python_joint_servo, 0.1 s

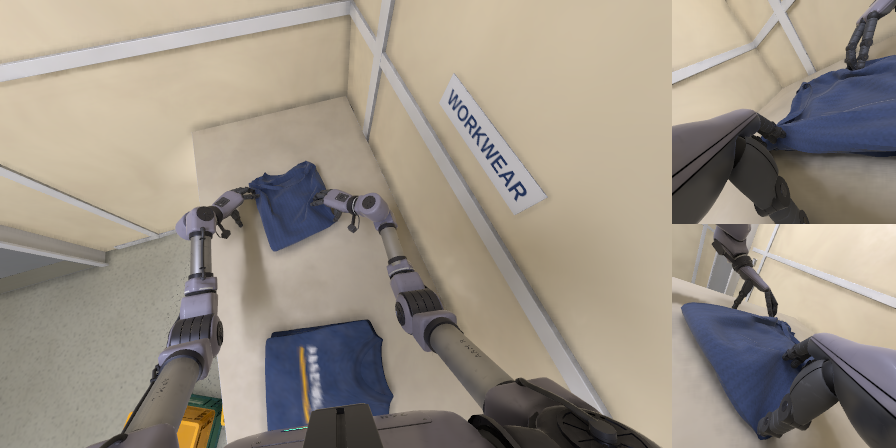R joints 22 -3 55 -128 54 110, 571 -8 29, 8 32 -95, 63 72 30, 87, tips 18 4 126, 26 106 124, 5 105 125, -16 106 122, -39 100 104. L joints 22 15 69 55 -53 -49, 621 287 27, 22 -22 -95, -82 49 -30, 96, tips 15 25 118, 26 -104 125, 5 -106 125, -16 -107 122, -40 -102 103. Torso joints 595. Base. Camera 217 -6 803, 36 -4 -93, -11 -99 0
right.servo_j([0.376, -0.059, 0.964, -2.227, 0.945, 1.911])
right.gripper.move(0.087)
right.move_thumb(0.018, 0.004, 0.126)
right.move_index(0.026, 0.106, 0.124)
right.move_middle(0.005, 0.105, 0.125)
right.move_ring(-0.016, 0.106, 0.122)
right.move_little(-0.039, 0.100, 0.104)
left.servo_j([0.385, 0.255, 1.203, 0.963, -0.922, -0.863])
left.gripper.move(0.096)
left.move_thumb(0.015, 0.025, 0.118)
left.move_index(0.026, -0.104, 0.125)
left.move_middle(0.005, -0.106, 0.125)
left.move_ring(-0.016, -0.107, 0.122)
left.move_little(-0.040, -0.102, 0.103)
torso.move(0.595)
base.move(0.000, 0.000, 0.000)

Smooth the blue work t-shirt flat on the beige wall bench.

right.servo_j([0.357, -0.053, 0.964, -2.215, 0.942, 1.892])
right.gripper.move(0.096)
right.move_thumb(0.013, -0.030, 0.115)
right.move_middle(0.005, 0.107, 0.125)
right.move_ring(-0.016, 0.107, 0.122)
right.move_little(-0.040, 0.102, 0.103)
left.servo_j([0.367, 0.258, 1.204, 0.999, -0.904, -0.894])
left.move_thumb(0.014, 0.015, 0.122)
left.move_index(0.025, -0.105, 0.124)
left.move_middle(0.005, -0.107, 0.125)
left.move_ring(-0.016, -0.106, 0.122)
torso.move(0.594)
base.move(0.000, 0.000, -0.001)
